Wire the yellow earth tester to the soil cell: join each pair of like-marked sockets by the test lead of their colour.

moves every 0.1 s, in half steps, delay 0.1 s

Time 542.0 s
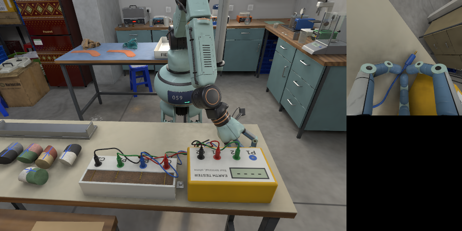C534 R563624377558579480509469405014t500484633i512507632m487507632e517506442

R500480500
R500486500
R500492500
R500496500
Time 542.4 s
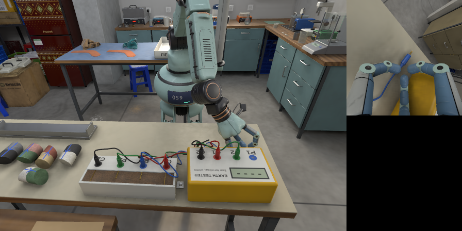C534 R563620377558579480509469405017t500484633i514508632m486508632e516503444

hold
hold
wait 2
R507506500
R513512498500502500500
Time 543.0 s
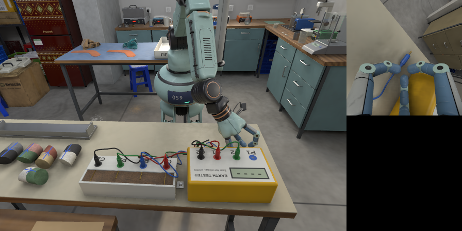C534 R563619377558579480509469405017t500484633i514508632m486508632e516503444

R517520496500504500500
R517526496500504500500
R512522497
R507514496
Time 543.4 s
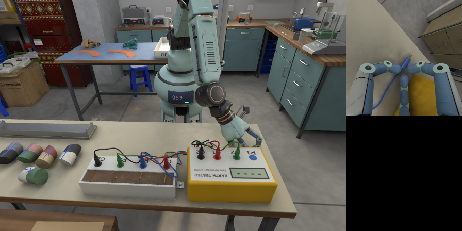C534 R567624377558579479507470405017t500484633i514508632m486508632e519506442

R503506498
hold
Rm499500501
Rt500505500i496498500m503497500
hold
